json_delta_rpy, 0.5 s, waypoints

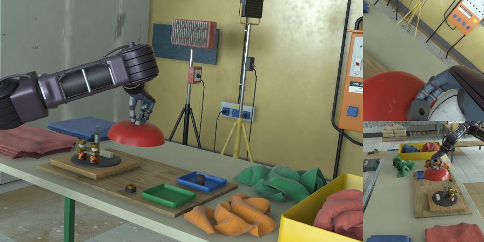R 566 -168 191, 1 8 -100, 100 -6 0, 25, tips 13 20 104, 19 57 105, 4 59 105, -8 35 48, -18 34 43. Base. Camera -644 -1061 505, 84 51 -20, 53 -84 7

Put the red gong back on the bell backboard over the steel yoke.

{"arm": {"position": {"x": -21.7, "y": 111.9, "z": 34.9}, "rotation": {"roll": 2.0, "pitch": -0.3, "yaw": 0.4}, "grip": 0.13, "thumb": {"thumb_x": 3.0, "thumb_y": 36.1, "thumb_z": -16.0}, "index": {"index_x": -2.1, "index_y": -19.0, "index_z": -7.0}, "middle": {"middle_x": 0.1, "middle_y": -19.1, "middle_z": -8.2}, "ring": {"ring_x": 0.0, "ring_y": 0.3, "ring_z": -0.6}, "little": {"little_x": 0.2, "little_y": 0.2, "little_z": -0.2}}, "base": {"forward": -0.3, "left": 0.0, "turn_left": 0.0}}
